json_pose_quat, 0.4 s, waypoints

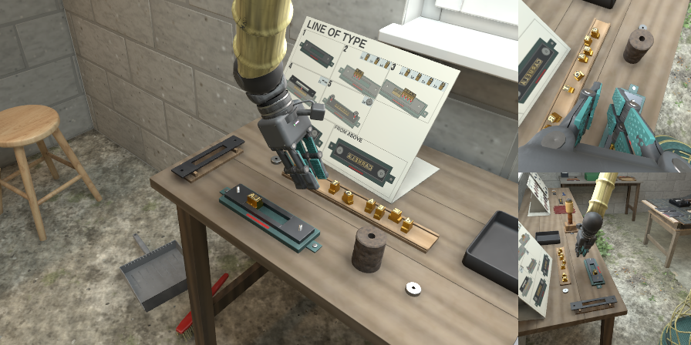R 763 -391 867, 15 -44 -88, -99 -6 -13, 22. Base. Camera 150 -764 1416, 62 50 -61, 63 -77 0
{"arm": {"position": [0.763, -0.391, 0.867], "rotation": [0.112, 0.696, -0.676, 0.213], "gripper": 0.022}, "base": [0.000, 0.000, 0.000]}

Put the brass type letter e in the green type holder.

{"arm": {"position": [0.849, -0.520, 0.862], "rotation": [0.175, 0.696, -0.670, 0.191]}}
